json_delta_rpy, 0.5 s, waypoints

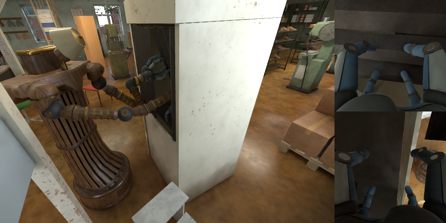R 809 184 924, 0 0 -100, -100 6 0, 154, tips 0 -87 179, 86 0 179, 0 87 179, -87 0 179. L 708 214 1401, 78 46 43, 62 -45 -64, 109, tips 0 64 179, 65 0 179, 0 -65 179, -64 0 179. Camera 1008 -854 1679, -22 82 -53, 97 24 -4

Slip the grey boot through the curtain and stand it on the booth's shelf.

{"right": {"position": {"x": 0.0, "y": 0.2, "z": -0.2}, "thumb": {"thumb_x": 0.0, "thumb_y": -0.2, "thumb_z": 0.0}, "index": {"index_x": 0.4, "index_y": 0.0, "index_z": 0.0}, "middle": {"middle_x": 0.0, "middle_y": 0.4, "middle_z": 0.0}, "ring": {"ring_x": -0.4, "ring_y": 0.0, "ring_z": 0.0}}, "left": {"position": {"x": 28.8, "y": 16.7, "z": 7.4}, "rotation": {"roll": -0.8, "pitch": 1.7, "yaw": -0.9}, "index": {"index_x": -0.1, "index_y": 0.0, "index_z": 0.2}, "middle": {"middle_x": 0.0, "middle_y": 0.0, "middle_z": 0.2}, "ring": {"ring_x": -0.4, "ring_y": 0.1, "ring_z": 0.1}}}
